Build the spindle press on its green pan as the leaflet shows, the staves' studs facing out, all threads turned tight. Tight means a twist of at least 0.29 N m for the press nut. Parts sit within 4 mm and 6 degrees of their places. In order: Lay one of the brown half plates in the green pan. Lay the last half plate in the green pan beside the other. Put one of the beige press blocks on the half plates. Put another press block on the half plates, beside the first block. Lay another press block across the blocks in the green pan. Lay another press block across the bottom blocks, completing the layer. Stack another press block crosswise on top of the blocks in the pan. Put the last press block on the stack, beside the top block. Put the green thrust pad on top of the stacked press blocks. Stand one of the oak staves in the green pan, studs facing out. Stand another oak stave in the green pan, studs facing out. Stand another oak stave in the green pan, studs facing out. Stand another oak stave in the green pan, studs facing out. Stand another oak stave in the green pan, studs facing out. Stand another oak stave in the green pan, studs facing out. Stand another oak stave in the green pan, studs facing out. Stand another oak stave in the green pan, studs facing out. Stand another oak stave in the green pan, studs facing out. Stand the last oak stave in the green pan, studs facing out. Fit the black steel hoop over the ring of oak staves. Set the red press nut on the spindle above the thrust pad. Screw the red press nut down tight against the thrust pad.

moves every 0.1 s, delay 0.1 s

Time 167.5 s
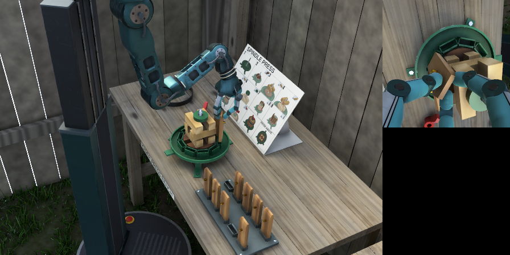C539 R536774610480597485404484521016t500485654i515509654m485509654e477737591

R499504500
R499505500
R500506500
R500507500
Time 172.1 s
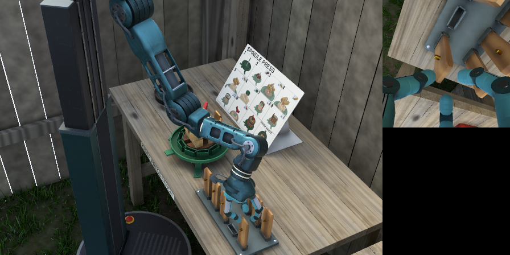C539 R549785495523597492588483544034t500475653i522513653m478513653e501723550

hold
hold
hold
hold
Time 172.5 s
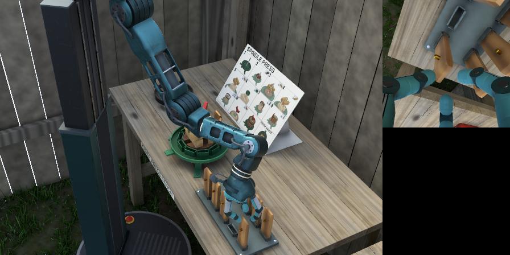C539 R549784496523597492588483544034t500475653i522513653m478513653e501723550

R501508501
R502516501499499499500
R502517501
R501513501
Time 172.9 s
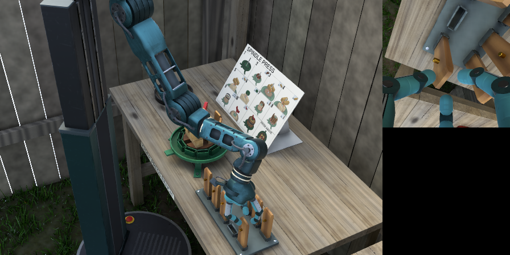C539 R550789496523597492588483545034t500475653i522513653m478513653e501723550

R500507500
hold
hold
hold
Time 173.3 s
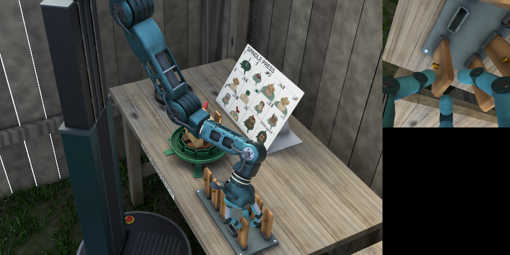C539 R550791496524597492588482545034t500475653i522513653m478513653e501723550

Rt500504502i496498501m504498501
hold
Rt500505501
Rt500508499i496498500m504498500
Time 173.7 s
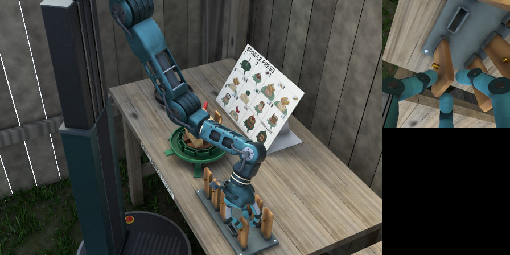C539 R550791496524597492588483545028t500478655i520511654m481511654e501723550

Rt500509498i495497500m505497500
Ri495497499m505497499
Rt500507498i495497499m506497499
Rt500510496i493496498m507496498
Rt500512495m507496497
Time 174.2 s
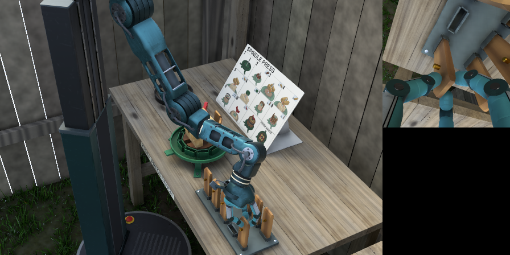C539 R550791496524597492588483545019t500484654i516509654m484509654e501723550

Rt500514493i492495496m508495496
Rt500515492
Ri492495496
R500498500
R500489500
R500480500
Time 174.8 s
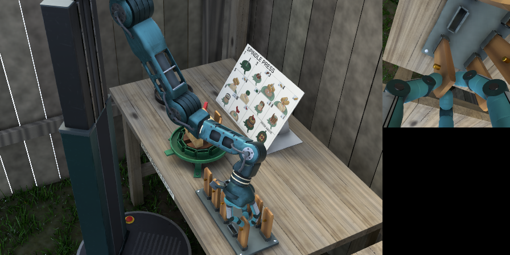C539 R550791496524597492588483545017t500485653i515509654m485509654e501723550

R500474502499497498500
R500471506499493497500
R499469516499487496500
R498468527499483496500
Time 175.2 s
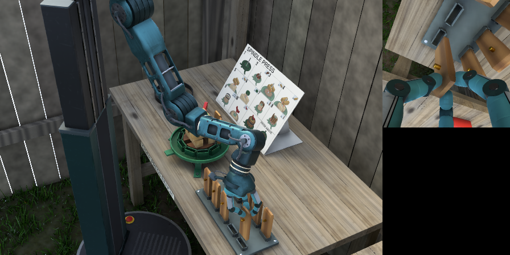C539 R550779497527596492584480551017t500485653i515509654m485509654e498725552

R496468538499480497500
R494469546498478498500
R490470551497476498500
R487471554497476499500
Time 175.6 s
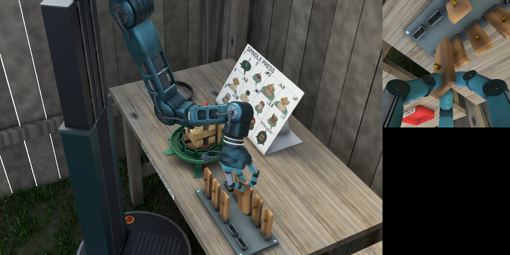C539 R548766515533595499564479574017t500485653i515509654m485509654e491732562

R485475558497475499500
R486481562497473499500
R488489565498470500500
R491497567500468502500
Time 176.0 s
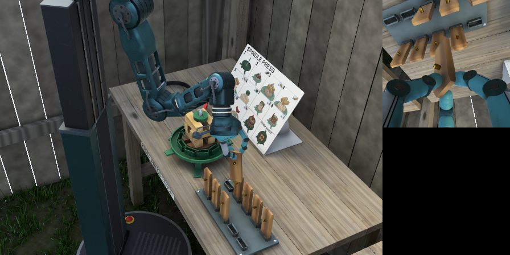C539 R542756540533594506531483594017t500485653i515509654m485509654e480737574

R492505567501466503500
R493512566501465503500
R492519564500464504500
R490525563499464504500
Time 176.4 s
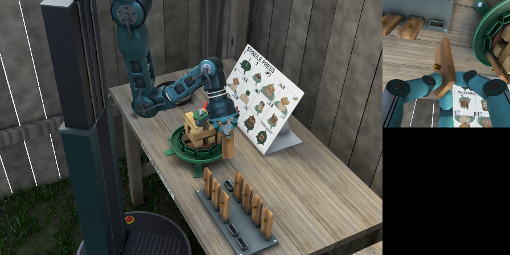C539 R537759569522596519483484597017t500485653i515509654m485509654e469739581

R489529559498466504500
R489529553498469503500
R491524542499474502500
R493517531500481501500
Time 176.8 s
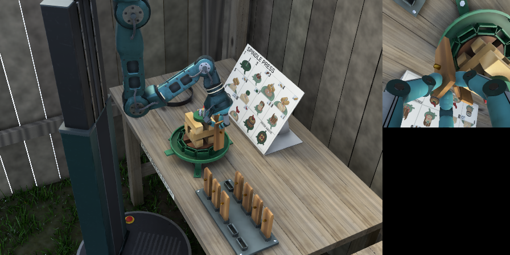C539 R532770593506597522440486579017t500485653i515509654m485509654e460739582

R496509517500490500500
hold
hold
hold
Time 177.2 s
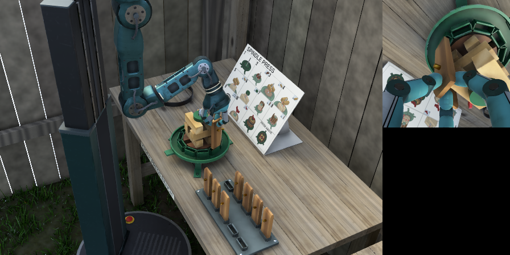C539 R530773599502598522431486571017t500485653i515509654m485509654e458739581

R499501502502500500500
R498503503503500501500
R498503503
R499503501
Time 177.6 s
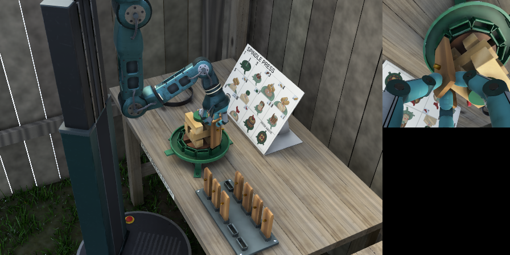C539 R530774600502597525431483570017t500485653i515509654m485509654e457739580

R500504501
R500506500
R500506500
R500507500
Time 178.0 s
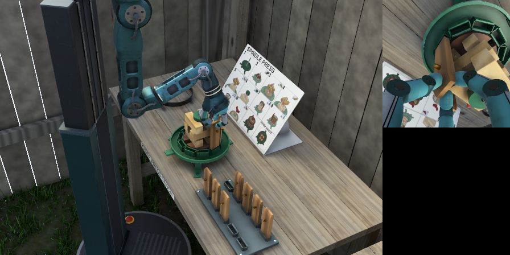C539 R530776600502597525431483570017t500485653i515509654m485509654e457739580

R500508500
R500510500
hold
R500502500
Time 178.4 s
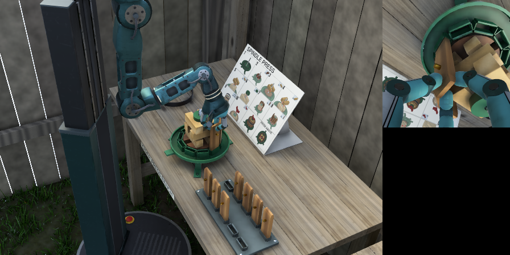C539 R530780600501597525431483570017t500485653i515509654m485509654e456739580

hold
hold
Rt500496499
hold
Rt500496499i494496497
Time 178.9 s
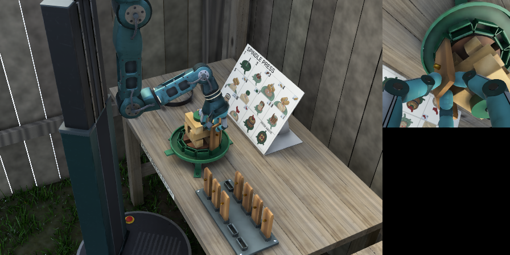C539 R530780600502597525431483570015t500482653i513508653m487507653e455739580

Rt500496499i500499500m501498500
Rt500495498i504500501m497499501
Rt500495499i498499500m502499499
Ri498499499
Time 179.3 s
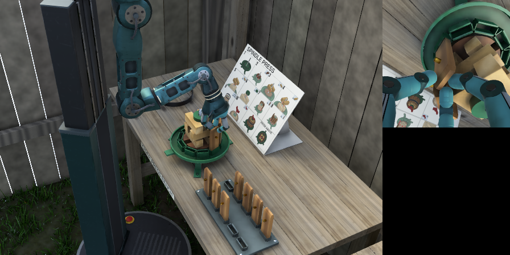C539 R530780600502597525431483570016t500476652i511506652m490506652e455739580

Rt500500501
Rt500502501
hold
hold
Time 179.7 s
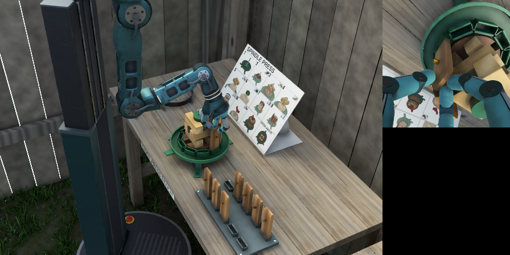C539 R530780600502597525431483570013t500475653i509505651m492504650e455739580

Rt500501500
R500499500500501500500t500503500i510506502m489506502
R500493499501505500500t500499500i513508502m486508502
R502488495502512500500i512507501
R508490479502526500500
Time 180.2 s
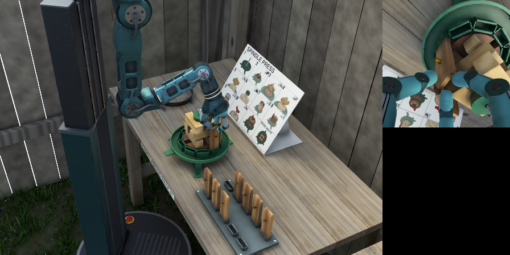C539 R530778599503597526435483574026t500477653i518510653m483510652e456739580

R516495463502539500500
R522502450500546499500
R525508443498549499500
R525511441497548498500
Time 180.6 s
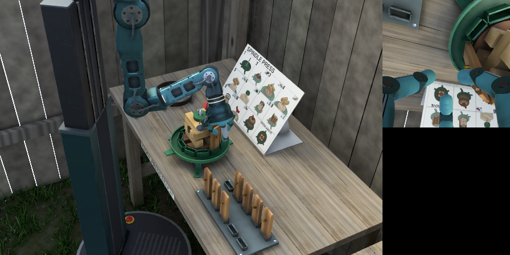C539 R537777583518596521485481597034t500475653i522513652m478512652e461739582

R525512441496547497500
R525512441496546496500
R524510440496545496500
R522508443495542496500
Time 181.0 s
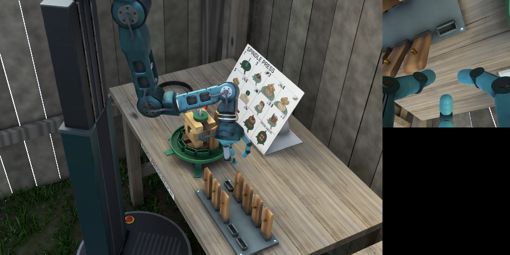C539 R549782557531595500550484585034t500475653i522513652m478512652e474738581

R519507449495537496500
R515505460496528497500
R510503472497520497500
R505501486498510498500
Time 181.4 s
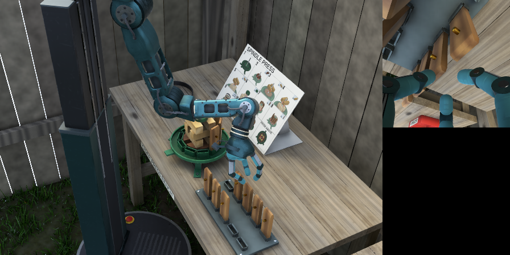C539 R556785536530593479584484552034t500475653i522513652m478512652e489735575

R501500496
R499500500500500500500
hold
hold
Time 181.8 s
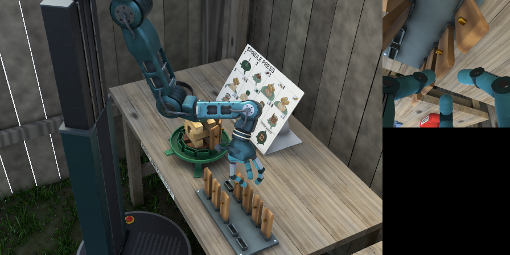C539 R557785534530592477587483547034t500475653i522513652m478512652e491734574

hold
R501509500
R501517500
R500518500
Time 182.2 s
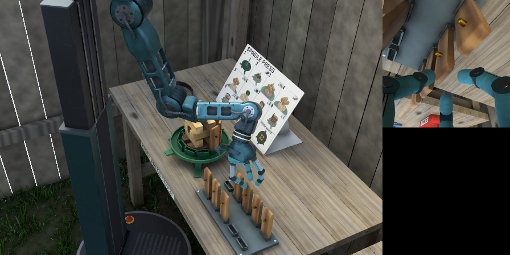C539 R557787534530592477586484547034t500475653i522513652m478512652e491734574

R500513500
R500507500
hold
hold
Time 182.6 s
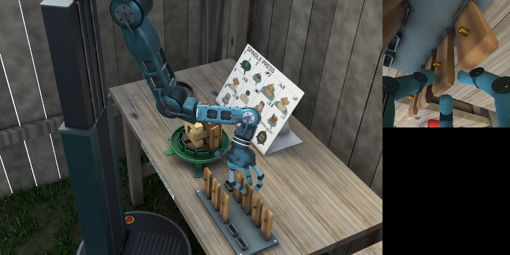C539 R557792534530592477586483547034t500475653i522513652m478512652e491734574

hold
R500500500500501500500t500504502i496498501m504498501
hold
Rt500505501
Rt500508499i496498501m504498500
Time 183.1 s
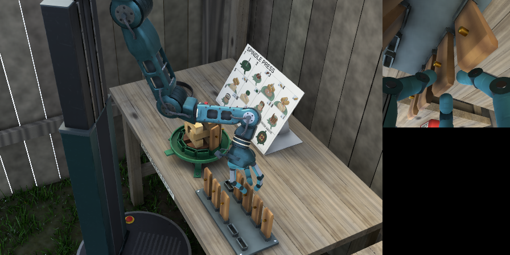C539 R557792534530592477587483547029t500478654i520512653m480511653e491733574

Rt500509498i496498500m505497500
Ri495497499m505497499
Rt500507498i494496499m506497499
Rt500510496i494496498m507496498
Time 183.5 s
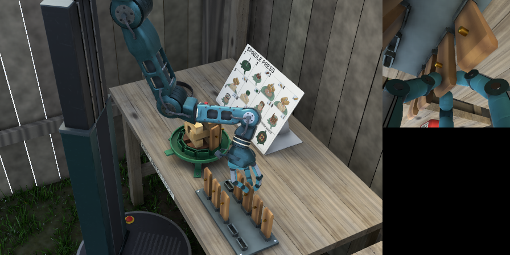C539 R557792534530592477587483547020t500484654i517510654m484509654e491733574

Rt500512495i493496497m507496497
Rt500513494i492495496m508495496
Rt500514492
Rt500515492
hold
R500495500
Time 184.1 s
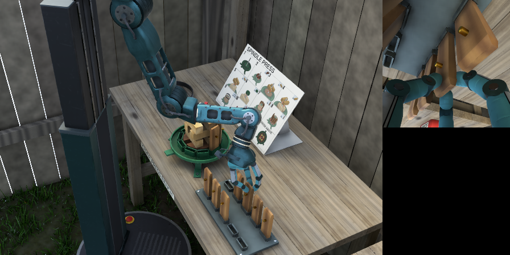C539 R557792534530592477587484547016t500485653i515509654m485509654e491733574

R500486500
R499481501500503496500
R499483504500511487500
R498489513502520479500
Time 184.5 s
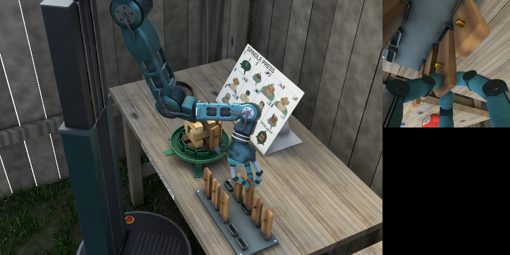C539 R557786534534591475588479544016t500485653i515509654m485509654e490734574

R498493530505527473500
R497495545509531473500
R496495554513533477500
R495496559517532483500
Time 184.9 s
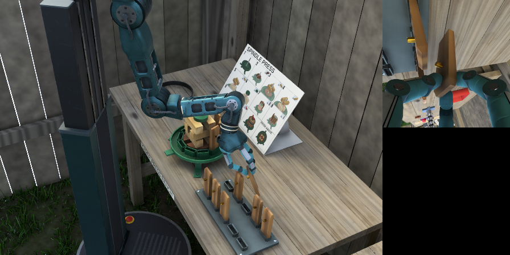C539 R556783548553577465583445504016t500485653i515509654m485509654e478738579

R495496561519531488500
R495495561520532493500
R495493562521532496500
R495491563522532499500
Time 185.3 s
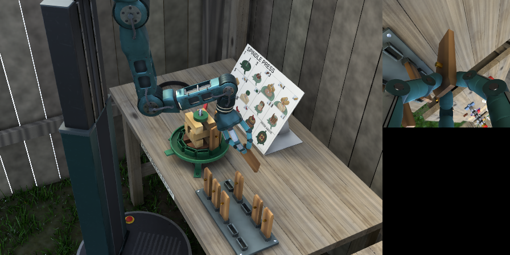C539 R554781574547579461563439452016t500485653i515509654m485509654e473738582

R494490565523533500500
R493489566523534502500
R491488566524535505500
R487489564524536509500
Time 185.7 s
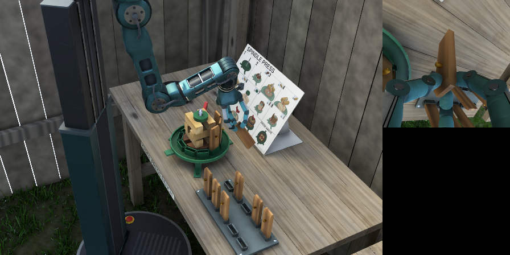C539 R550777601528591470529462412016t500485653i515509654m485509654e477738586

R480490561523537515500
R473492554519537521500
R468496541514535526500
R468499527508530526500
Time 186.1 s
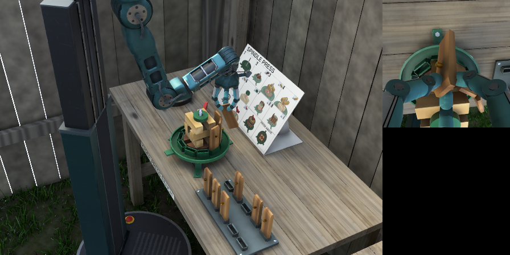C539 R539773626493599492482490402016t500485653i515509654m485509654e482736590

R472501513504523523500
R480501505501515516500
R490500501500507508500
hold
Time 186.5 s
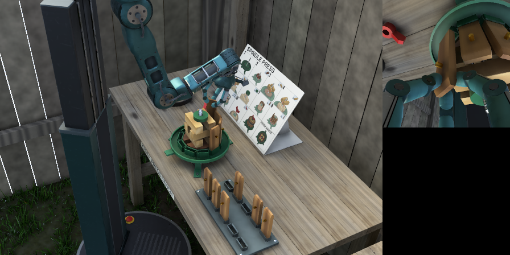C539 R527774632464593503457486411016t500485653i515509654m485509654e482736590

hold
hold
R499502498499500501500
R498504496498500502500
R498504496
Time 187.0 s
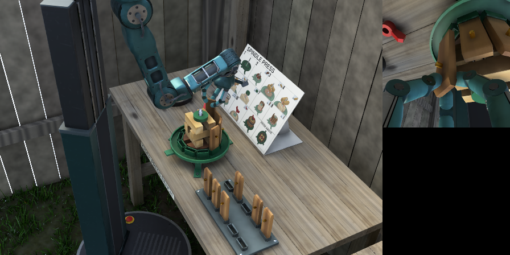C539 R527774631463593502457485411016t500485653i515509654m485509654e482736590

R499503497
R500504499
R500505500
R500507500
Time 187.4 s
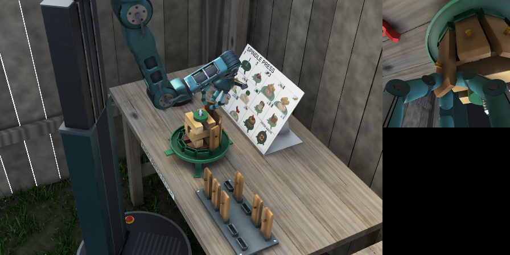C539 R526776630462592501457483411016t500485653i515509654m485509654e482736590

R500507500
R500504500
hold
hold
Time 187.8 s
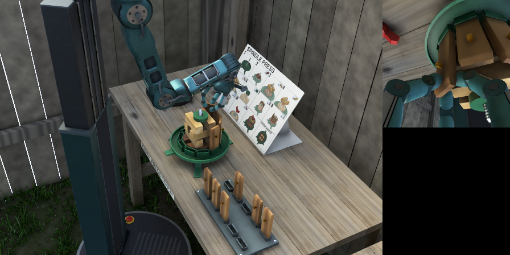C539 R526778630461592501457483411016t500485653i515509654m485509654e481736590

R500500500t500497499
Rt500496499
Rt500496499i494496497
Rt500496499i500499500m502498499
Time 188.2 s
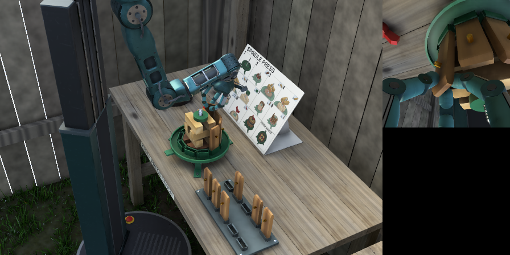C539 R526778630462592501457483411013t500480653i511506652m490506652e481737590

Rt500495499i504500502m498499501
Rt500495499i499499500m502499499
Rt500495500i498499499
Rt500499500m503498498
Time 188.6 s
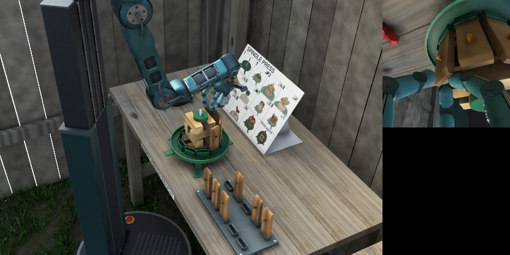C539 R526778630462592501457483411016t500474652i511506652m491505651e481737590

hold
hold
R500492500500495496500t500501500i513507501m485509502
R500485498500488491500
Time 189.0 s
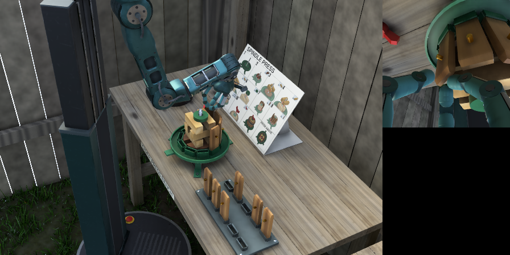C539 R526778630462593501458484411013t500474652i509505651m493504650e481737590

R503485491499477482500
R508489481496467474500m494503501
R516493466492462471500
R523496452488462472500
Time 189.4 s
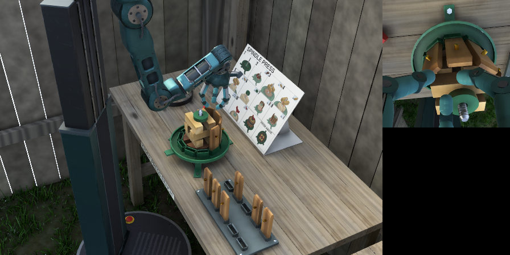C539 R530772624494599489490488401034t500474652i521512652m478512652e477737589

R525500443484464476500
R525505438481466481500
R522510437479468487500
R520513436478469492500
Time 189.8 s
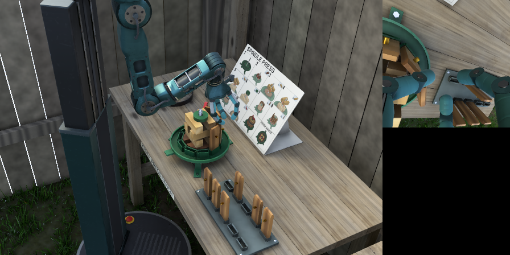C539 R542773599536590474532462413034t500474652i522513652m478513652e468739584

R519513437479471496500
R519513436480471499500
R520512436481471502500
R521510435482471504500
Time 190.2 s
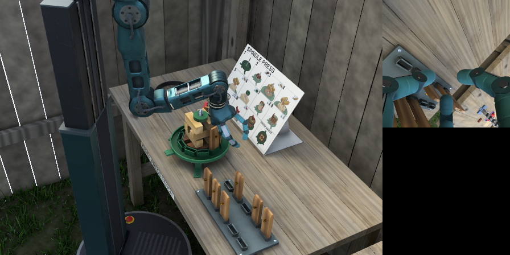C539 R550778572553579470561439449034t500474652i522513652m478513652e466739582

R521508435484471508500
R520507436487470512500
R519505438491468517500
R517503441494468521500
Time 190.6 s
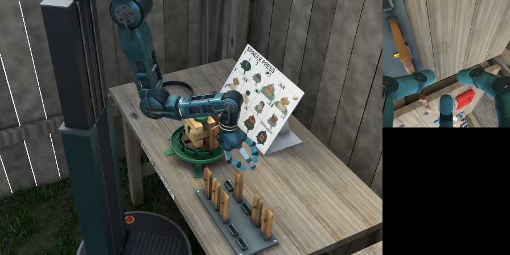C539 R559781545555581478582443494034t500474652i522513652m478513652e477738578

R514503448498472522500
R511503457502477521500
R508503467505482519500
R505502475505485516500
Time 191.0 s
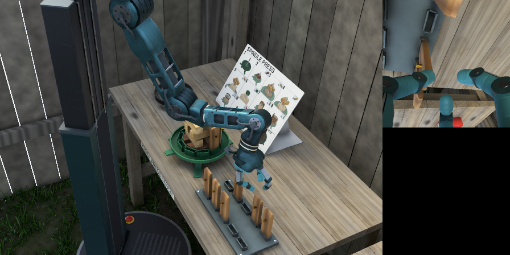C539 R563783525533594497591469529034t500474652i522513652m478513652e499729564

R502501483505489512500
R501501490504492509500
R500501495502496505500
hold
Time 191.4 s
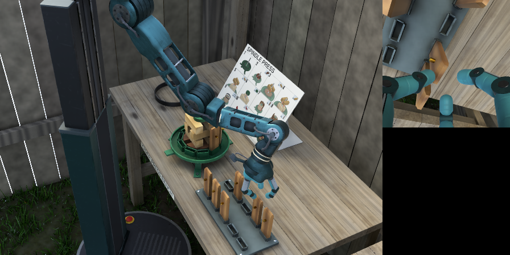C539 R564784519516598508589482541034t500474652i522513652m478513652e512718554

hold
hold
R500500500500500500500
R500504500
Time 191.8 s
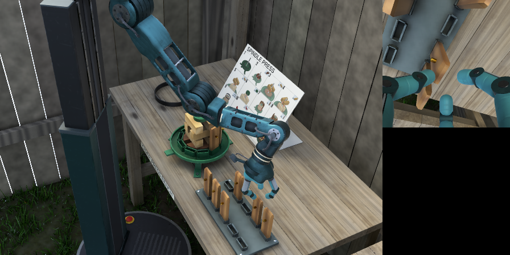C539 R564784519516598507589482541034t500474652i522513652m478513652e513717554

R500512500
R500517500500499500500
R500516500
R500510500
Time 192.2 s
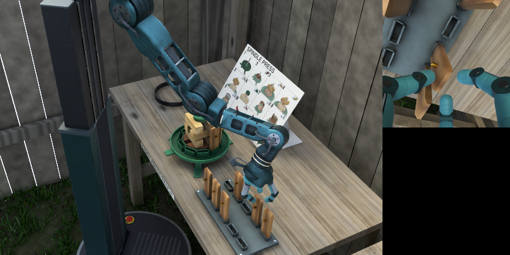C539 R564789519516598508589482542034t500474652i522513652m478513652e514716553

hold
R500501500
hold
hold
Rt500504502i496498501m504498501
